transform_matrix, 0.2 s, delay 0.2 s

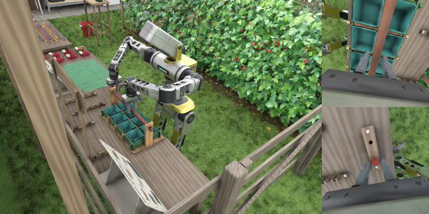R 271 -381 61, 0 0 -100, -100 4 0, 32. L 371 15 170, 0 0 -100, 100 -4 0, 34. Base. Camera 993 1016 1105, -52 -60 -61, -78 63 4
right matrix: -0.038 -0.999 -0.004 0.271 -0.999 0.038 0.003 -0.381 -0.003 0.005 -1.000 0.061; gripper: 0.032
left matrix: 0.042 0.999 -0.002 0.371 0.999 -0.042 0.005 0.015 0.005 -0.002 -1.000 0.170; gripper: 0.034
base: 0.000 0.000 0.000

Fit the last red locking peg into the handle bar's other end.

right matrix: -0.037 -0.999 -0.003 0.271 -0.999 0.037 0.003 -0.381 -0.003 0.003 -1.000 0.044
left matrix: 0.042 0.999 -0.002 0.371 0.999 -0.042 0.004 0.015 0.004 -0.003 -1.000 0.170
